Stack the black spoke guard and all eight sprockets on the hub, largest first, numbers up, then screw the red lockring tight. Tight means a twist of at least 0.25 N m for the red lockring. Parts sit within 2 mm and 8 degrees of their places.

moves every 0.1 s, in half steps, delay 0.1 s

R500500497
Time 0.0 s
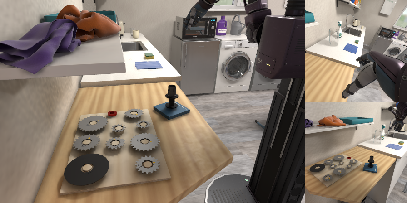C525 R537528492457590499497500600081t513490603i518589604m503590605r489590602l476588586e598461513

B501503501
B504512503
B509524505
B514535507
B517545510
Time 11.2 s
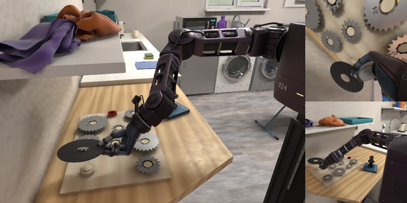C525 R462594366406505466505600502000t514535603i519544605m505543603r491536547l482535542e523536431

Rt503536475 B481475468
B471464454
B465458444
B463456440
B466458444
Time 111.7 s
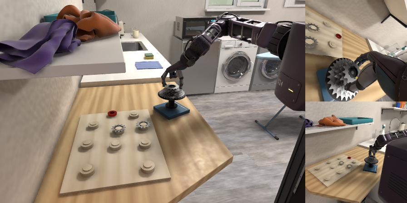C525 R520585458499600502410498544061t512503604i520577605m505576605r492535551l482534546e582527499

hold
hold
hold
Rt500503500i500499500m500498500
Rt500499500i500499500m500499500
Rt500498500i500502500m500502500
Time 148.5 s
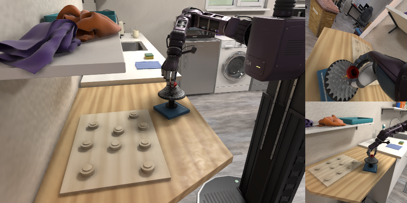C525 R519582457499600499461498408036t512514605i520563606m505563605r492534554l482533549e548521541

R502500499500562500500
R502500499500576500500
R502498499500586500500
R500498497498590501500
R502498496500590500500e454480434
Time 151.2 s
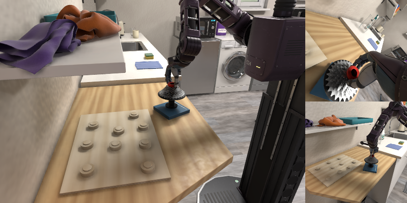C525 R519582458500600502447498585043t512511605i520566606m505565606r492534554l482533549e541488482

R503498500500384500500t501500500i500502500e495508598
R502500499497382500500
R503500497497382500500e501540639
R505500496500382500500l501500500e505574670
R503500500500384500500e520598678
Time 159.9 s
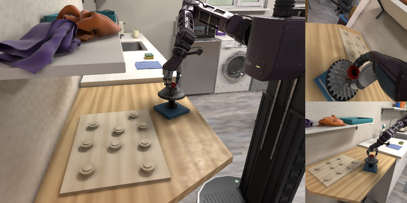C525 R520582457499600498444498417047t513510604i520569606m505569605r492534555l482533550e548507535

R496498498500448500500e500506503
R499500498500442500500e494554521
R500500500500432500500
R503500500500424500500
R503500497498412501500
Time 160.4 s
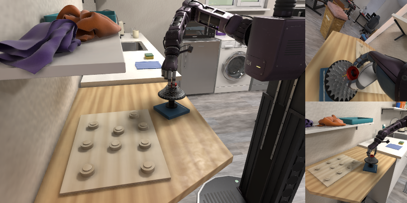C525 R519581458500600498493498400047t513510604i520569606m505569605r492534555l483533550e546517537

R502500496500400500500
R502500496499390498500e452532441
R502500496499388498500
R502498496500398500500e456502425
R500498497501418502500e467484431
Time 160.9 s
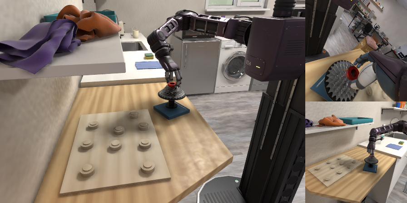C525 R520581457503600498572496430047t513510604i520569606m505569605r492534555l483533550e535525523

R502498499501450502500e481474451
R503500500501478502500
R503500500
hold
hold
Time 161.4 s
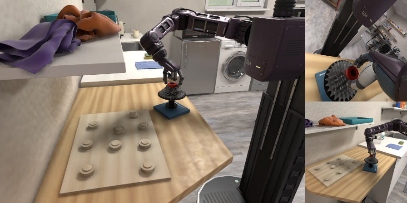C525 R520581457503600499590497456047t513510604i520569606m505569605r492534555l483533550e533521517

R500500497t500509500i500492500m500495500
R500502497t500510500i500490500
Rt500505500i500495500m500495500
Rt500499500m500495500
Rt499500500i500497500m500497500
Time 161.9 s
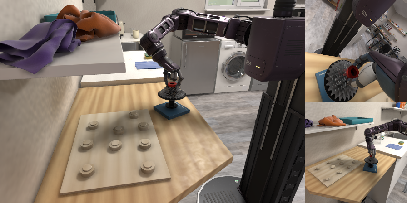C525 R519582457502600499589497455036t513514605i520563606m505563606r492534555l483533550e532521517

R502500499500504500500t500505499i500495499m500499499l500500499
R502500499500520500500t501511498i499493499m500497499r500500498l500500498
R500500500500538500500t501509499i499495499m500498499
R503500500501560502500i499494499m500497499r500500497l500500498e524490545
R502500499500578500500l500500498
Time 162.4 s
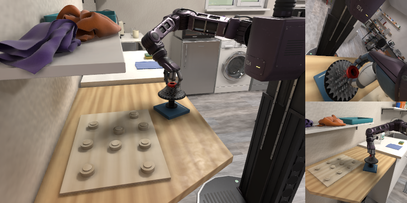C525 R519582457502600499577498436034t512516604i521562606m505563605r492534553l482533548e535521522

R502498499500586500500t502509499i499493499m500496499r500500498
R502498499500588500500t503510498r500500498l500500498
R502500499500588500500t503512498m500496499r500500498
R502500499500586500500t503511498i498492498r500500498l501501498e537484545
R502500499500584500500r500500498e532486536
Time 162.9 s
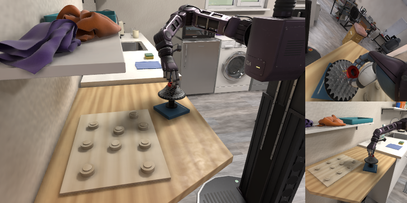C525 R519582457501600499513498401034t512516604i521562606m505562605r492533550l482533545e544517535

R502500499500582500500l500501498e525478521
R503500497500576500500e520482518
R503500497499572498500i499492499r499501499e511506514
R503500497500574500500
R502500499500578500500
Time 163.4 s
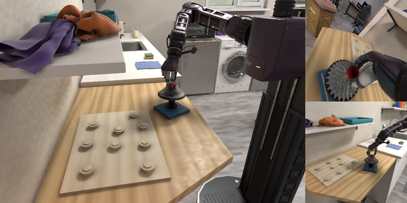C525 R519582457500600498450499414033t511516604i520562606m505563605r491534548l482534543e548516539

R502500499500584503500
R502500499498590501500t505511498m500495499r500501499l500501499
R500498497500590500500e459504451
R502500496500588500500e453472424
R502500496503588500500e453444402
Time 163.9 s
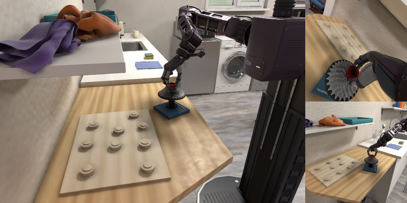C525 R519582457499600498405498469033t512516604i520562606m505562605r491535547l482535543e541517530

R502500496503588500500e461426387
R502500496503590500500e474416374
R502498499503590500500e490416368
R500498497503588500500e499432376
R500498497503588500500e507444386
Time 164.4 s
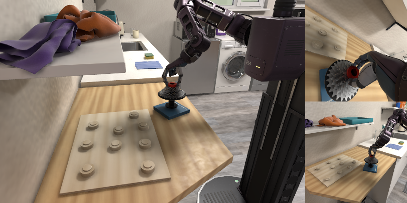C525 R519582457498600499409498542033t512516604i520562606m505562605r491535547l482535543e535499502

R502498499503590500500e518448389
R500498497503590500500t505511498r500501500e521460400
R502498496503584500500e518476418
R500498497502568499500e510490446
R500498497502550499500e508494462
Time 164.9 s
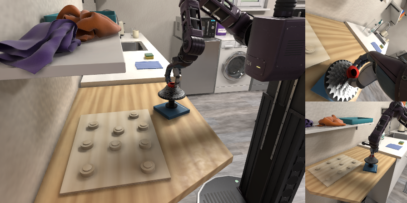C525 R519582458498600502458498591033t513516604i520562606m505562605r492536547l482535543e539490481

hold
R502498496502510499500
hold
hold
Rt504509499i499494499m500497500
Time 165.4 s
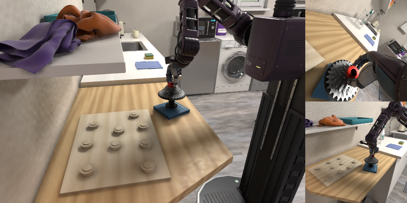C525 R519582458499600502469498595033t513516604i520561606m505562605r492536547l482535543e540490478

R500498497500496500500t502504500i499497500m500499500
R500498497500476500500t500499500i500501500m500501500
R500498497500450500500t500497500i500503500m500503500
R502500499500422500500t500496500i500505500m500505500
R504500499500400500500t500494500i500507500m500505500r500500501l500499503e500494560
R504500499500390500500t500496500i500505500r500498505e491510593
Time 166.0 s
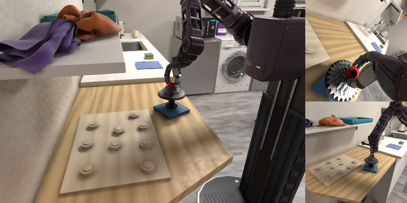C525 R519582457498600501435498576042t513512605i520566606m505566605r492536547l482535543e541488484

R502498499500388500500t500499500r500499504l501498505e492520610
R502500499500388500500i500500499l500499503e494542637
R503500497500386500500m501500500r500500502l500500502e501572665
R502500499498388501500l500500501e517594675
R500500503498388501500r500500502l500500501e536598660
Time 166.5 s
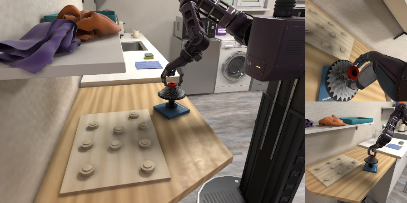C525 R520582457499600500401499488046t513510605i520569605m505568605r492535552l482534548e540501519

R500500503498392501500r500500502l500500501e544588629
R500500500500396500500l500500501e540550583
R499500498499412498500
R499498496497426500500r500499501
R497498497497438500500l501500501e505480496
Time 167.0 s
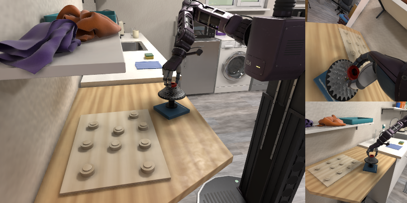C525 R520582458500600499444499417046t513510605i520569605m506568605r492534554l482533549e548509536

R496498498498442501500e498518507
R497500500500434500500e491564518
R500502500500426500500l500499500e487590519
R503500500500418500500
R503498497500406500500
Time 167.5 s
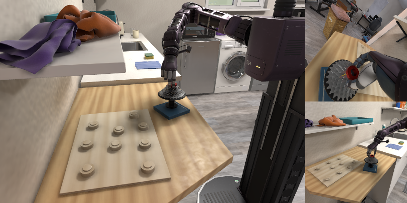C525 R519582458501600498498498400046t513510605i520569605m506568605r492534555l482533550e545521538

R503498495500394500500
R502500496500388500500e450522433
R500500497500390500500e451504421
R502500496500406500500e461480424
R503500497500430500500e471468433
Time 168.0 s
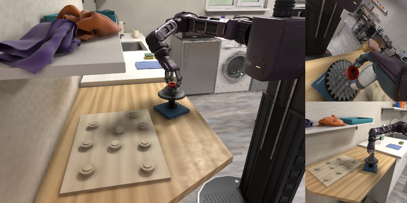C525 R519582457502600498577497436046t513510605i520569605m506568605r492533555l482533550e534525522

R502498499501462502500
hold
hold
hold
R502500499t499501500i500499500m500499500
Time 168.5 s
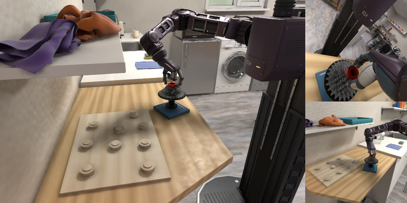C525 R519582457502600499590497456046t513510605i520569605m506568605r492533555l482533550e532522517

Rt499510500i500495500m500495500
R504502499t500505500
Rt500505500i500495500m500495500
Rt500499500i500496500m500495500
R502500499i500496500m500495500
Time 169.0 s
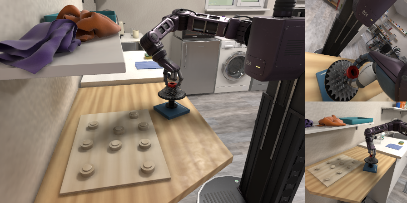C525 R519582457502600499590498456036t512514605i520563605m506563606r492533555l482533550e532522517

R502500499500504500500t501501500i500500501m500499500
R502500499500518500500t501507499i499499500m500498499
R500500500500538500500t501512498i499497499m499496498r500500498l501500498
R502500499500560500500i499495499e524490545
R502500499500576500500t503512498i500494499m500494498r500500497
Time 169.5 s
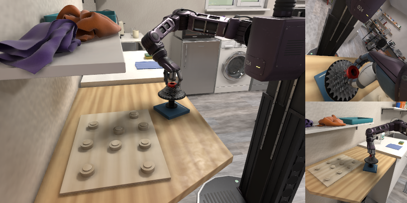C525 R519582457502600499581498441035t511516604i520563605m505563605r492533554l482533549e534522520

R504498499500586500500t504511498l501500498
R502498499500588500500r500500498e541484559
R503500500500588500500r500500498l500500498
R504500499498588501500e539488548
R504500499498584501500i498495499r500500498l500500498e533496537
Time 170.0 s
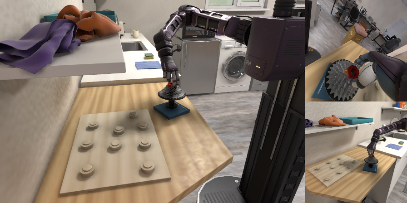C525 R519582457500600498513498401034t511516604i521562605m506562605r492533551l482533546e544517535

R502500499500580500500e526484525
R503500497500576500500e518486516
R503500497500574500500t505511499m499493499r500501498l500501499e511508514
R503500497500576500500
R502500499500582500500
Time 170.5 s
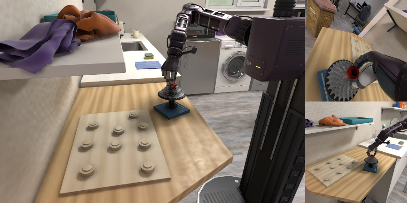C525 R519582458500600498449498414034t511515604i520562605m505562605r492534548l482533544e548517540

R502500499501586502500
R502500499501588502500
R500500497501588502500t505511498r499501499l500501499e457498445
R502500496500588500500e453470427
R502500496501588502500e453446402
